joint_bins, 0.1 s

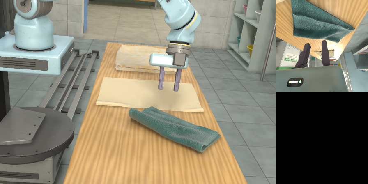R joints 18 58 -32 73 0 52 34, 573 -422 107, -4 -33 -94, 100 -2 -4, 32. Torso joints 293. Camera 433 -1265 439, 4 92 -39, 100 -1 8

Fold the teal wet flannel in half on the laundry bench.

132 124 129 137 140 130 139 114 128
